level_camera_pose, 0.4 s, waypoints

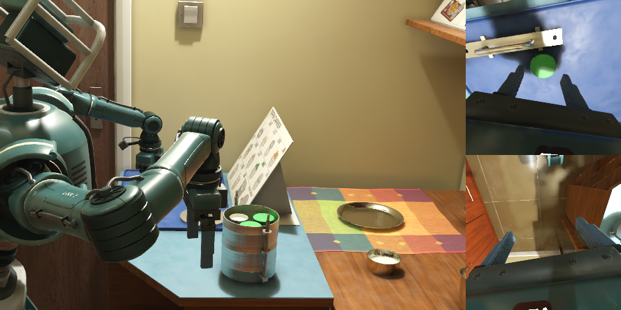R -35 522 1074, 0 100 1, -26 -1 97, 110. L -226 736 1919, 0 100 1, 29 0 96, 65. Base. Camera 797, 1 31 95, 100 -5 0
R491630518500600501474499597110 L444684730500600501529500596065 B500500500

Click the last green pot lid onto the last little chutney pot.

R491631519500600501474499597110 L444695730500600501529500596065
